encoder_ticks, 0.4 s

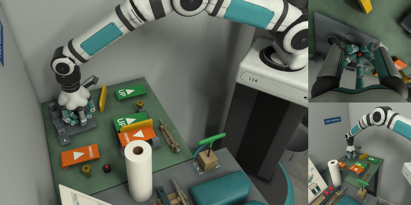R joints 51 63 61 0 56 -81, 491 -539 29, 1 0 -100, 87 50 0, 16, tips 0 -17 143, 16 -5 143, 10 12 143, -9 13 143, -15 -5 143. Torso joints 679. Base. Camera 918 59 754, -61 -40 -69, -54 84 0
2633,2765,2738,2051,2685,1123,16,0,-17,143,16,-5,143,10,12,143,-9,13,143,-15,-5,143,679,0,0,2048

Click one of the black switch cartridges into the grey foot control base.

2633,2760,2745,2048,2687,1125,12,0,5,128,-15,5,119,-9,-13,119,10,-13,118,15,5,118,678,0,0,2048
